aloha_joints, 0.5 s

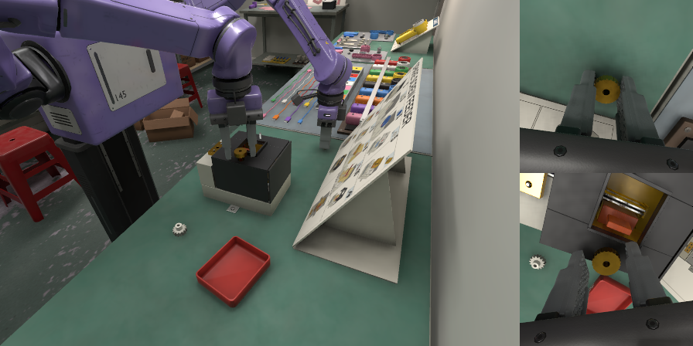R joints 130 27 55 104 -33 -83 142, 465 -86 933, 0 0 -100, 84 54 0, 38. L joints 122 20 26 84 -27 -61 55, 568 222 803, 0 0 -100, -17 99 0, 24. Torso joints 661. Base. Camera 729 -513 1244, -37 71 -60, 90 43 -5
[2.137, 0.352, 0.451, 1.466, -0.469, -1.058, 0.951, 0.26, 2.273, 0.466, 0.965, 1.823, -0.580, -1.454, 2.479, 0.41, 0.661, 0.000, 0.000, 0.000]

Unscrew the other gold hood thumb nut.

[2.133, 0.349, 0.450, 1.466, -0.469, -1.053, 0.954, 0.81, 2.274, 0.467, 0.964, 1.825, -0.581, -1.453, 2.479, 0.00, 0.661, 0.000, 0.000, 0.000]
